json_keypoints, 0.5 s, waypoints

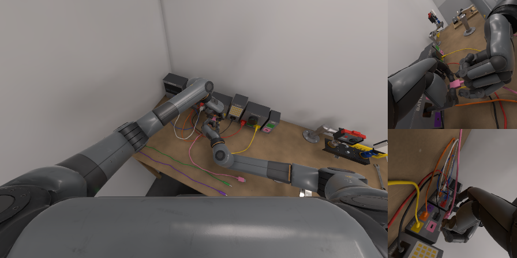R 521 -105 919, 91 -40 -14, 41 91 2, 12, tips 25 24 124, 26 72 125, 6 35 76, -12 33 68. L 549 -117 905, -3 -3 -100, 20 98 -4, 6, tips 17 -30 108, 25 -59 110, 6 -45 63, -14 -43 56. Base. Head 0 58. Camera 120 0 1486, 53 0 -85, 0 -100 0
{"right": {"points": [412.1, -56.7, 935.1, 514.4, -119.4, 918.4, 527.5, -89.9, 919.1], "thumb": [24.9, 24.4, 123.7], "index": [25.8, 71.8, 124.8], "middle": [5.6, 34.7, 76.4], "ring": [-12.4, 33.2, 67.8]}, "left": {"points": [552.4, -113.5, 1024.4, 551.5, -104.8, 904.1, 546.4, -129.9, 905.0], "thumb": [17.0, -29.6, 107.5], "index": [25.0, -58.9, 109.6], "middle": [5.6, -44.7, 63.4], "ring": [-13.6, -42.7, 56.4]}, "base": [0.0, 0.0, 0.000], "head": [-0.001, 1.014]}

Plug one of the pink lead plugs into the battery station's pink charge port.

{"right": {"points": [411.8, -56.8, 935.2, 516.5, -113.9, 918.5, 524.6, -95.6, 919.0], "thumb": [23.9, 36.4, 123.7], "index": [23.7, 49.9, 117.9], "middle": [5.6, 35.3, 76.0], "ring": [-12.6, 33.5, 67.1]}, "left": {"points": [552.2, -113.5, 1024.6, 550.7, -107.5, 904.4, 546.7, -127.1, 905.1], "thumb": [19.8, -41.9, 102.4], "index": [24.0, -46.5, 101.9], "middle": [5.6, -44.7, 63.9], "ring": [-13.4, -42.5, 56.8]}}
